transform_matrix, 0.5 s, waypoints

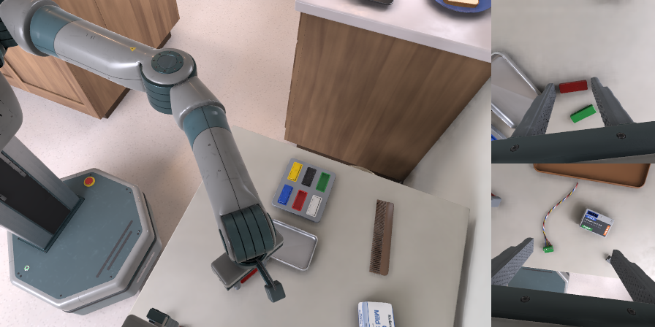R 698 -226 159, 0 0 -100, 0 -100 0, 128. L 761 2 18, 0 0 -100, -46 -89 0, 59. Camera 834 -151 791, -21 44 -87, 92 40 -1
right matrix: 1.000 0.000 -0.002 0.698 0.000 -1.000 0.000 -0.226 -0.002 0.000 -1.000 0.159; gripper: 0.128
left matrix: 0.887 -0.462 -0.001 0.761 -0.462 -0.887 -0.002 0.002 0.000 0.002 -1.000 0.018; gripper: 0.059

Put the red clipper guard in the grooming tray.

right matrix: 1.000 0.000 -0.001 0.698 0.000 -1.000 -0.001 -0.226 -0.001 0.001 -1.000 0.159
left matrix: 0.887 -0.462 -0.001 0.761 -0.462 -0.887 -0.002 0.001 0.000 0.002 -1.000 0.016; gripper: 0.043
